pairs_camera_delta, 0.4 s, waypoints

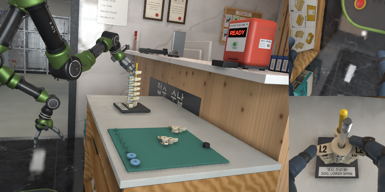R -82 -153 1356, 58 70 42, 46 14 -88, 62, tips 0 -40 145, 12 27 145, -12 51 146. L -534 260 1293, 13 94 31, -89 24 -38, 126, tips 0 75 145, 12 -74 147, -12 -74 147. Base. Camera 1118, 9 -97 -21

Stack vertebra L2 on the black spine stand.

R: position x=+0 y=+10 z=-1 grip=+3 thumb thumb_x=+0 thumb_y=-3 thumb_z=+0 index index_x=+0 index_y=+2 index_z=+0 middle middle_x=+0 middle_y=+2 middle_z=+0 | L: rotation rx=+0.1 ry=+0.0 rz=+0.0 | base forward=+0 left=+0 turn_left=+0.0
